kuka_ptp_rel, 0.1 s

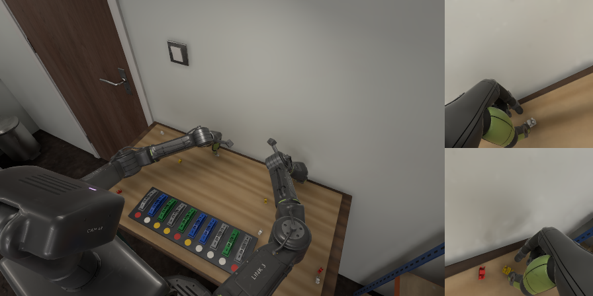R joints 80 13 -94 48 46 -65 93, 715 -160 52, 15 10 -98, 75 -66 5, 9, tips 15 30 124, 16 64 126, 6 44 75, -10 40 67, -21 39 59. L joints 58 23 -54 75 22 -79 59, 651 186 52, 5 2 -100, -94 -34 -5, 9, tips 15 -30 125, 15 -64 126, 6 -44 75, -10 -40 66, -22 -39 60. Torso joints 390. Base. Camera 78 -280 883, 53 40 -74, 59 -80 -1

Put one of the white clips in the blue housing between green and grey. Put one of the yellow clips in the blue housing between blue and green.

R: PTP_REL {A1 -0.47, A2 -0.39, A3 0.01, A4 -0.88, A5 -0.21, A6 0.58, A7 -0.08}
L: PTP_REL {A1 -0.45, A2 -0.01, A3 -0.10, A4 -0.11, A5 -0.30, A6 0.44, A7 0.21}
L: GRIP(8.8)
